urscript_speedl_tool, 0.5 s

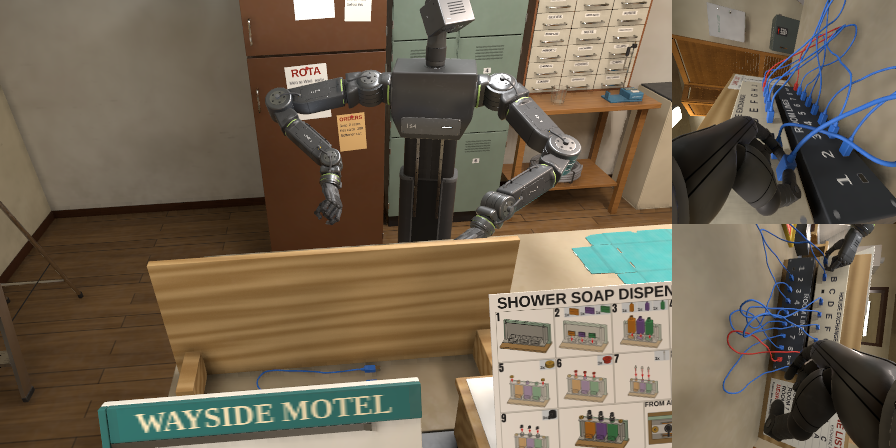R -73 835 1305, -57 68 -46, 62 0 -78, 16, tips 14 19 91, 14 59 91, 5 36 62, -8 34 56, -18 33 50. L 292 824 1030, -6 77 -63, 99 14 7, 5, tips 15 -26 91, 15 -49 93, 6 -38 52, -9 -36 46, -18 -35 42. Base. Camera 1019, -2 54 84, 100 4 0

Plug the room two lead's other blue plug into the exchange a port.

speedl(in_tool([0.000, 0.000, 0.000, 0.00, 0.00, 0.00]), a=5) # right
rq_move(205) # right
set_thumb([0.000, 0.000, 0.000]) # right
set_index([0.000, 0.000, 0.000]) # right
set_middle([0.000, 0.000, 0.000]) # right
set_ring([0.000, 0.000, 0.000]) # right
set_little([0.000, 0.000, 0.000]) # right
speedl(in_tool([0.022, 0.002, -0.015, 0.00, 0.00, 0.00]), a=5) # left
rq_move(255) # left
set_thumb([0.000, 0.000, 0.000]) # left
set_index([0.000, 0.000, 0.000]) # left
set_middle([0.000, 0.000, 0.000]) # left
set_ring([0.000, 0.000, 0.000]) # left
set_little([0.000, 0.000, 0.000]) # left
set_base([0.000, 0.000, 0.000])
